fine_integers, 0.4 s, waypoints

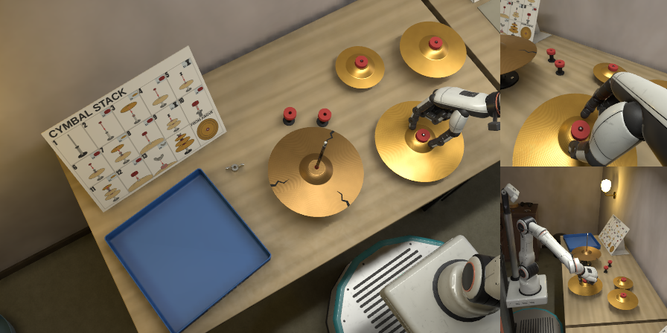R 463 -137 78, -6 44 -90, 99 12 -1, 31, tips 21 31 177, 22 102 178, 9 64 94, -14 59 83, -31 57 75. Camera 253 585 1335, 29 -20 -94, -55 -83 0
46295,-13719,7772,-18418,-20630,-4143,3107,2060,3079,17679,2168,10207,17813,906,6424,9415,-1402,5915,8322,-3112,5722,7547

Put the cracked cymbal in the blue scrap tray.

46355,-14278,8762,-18422,-20631,-4144,3091,2050,3025,17682,2171,10307,17815,908,6148,10549,-1402,5612,9129,-2975,5406,8227
